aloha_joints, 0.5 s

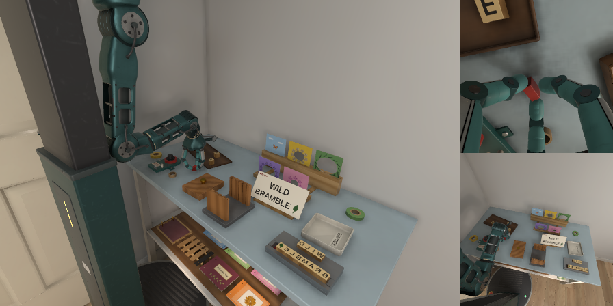R joints 5 -18 120 22 -70 144, 335 14 27, 0 0 -100, -88 -48 0, 20, tips 0 -20 152, 11 6 153, -19 11 153. Torso joints 736. Camera -330 -689 538, 72 55 -42, 62 -79 2
[0.095, -0.305, 2.099, 0.391, -1.213, 2.517, 0.13, 0.000, -0.020, 0.152, 0.011, 0.006, 0.153, -0.019, 0.011, 0.153, 0.736]

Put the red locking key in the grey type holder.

[0.095, -0.305, 2.099, 0.391, -1.214, 2.517, 0.00, 0.000, -0.016, 0.151, 0.003, 0.002, 0.149, -0.013, 0.007, 0.150, 0.736]
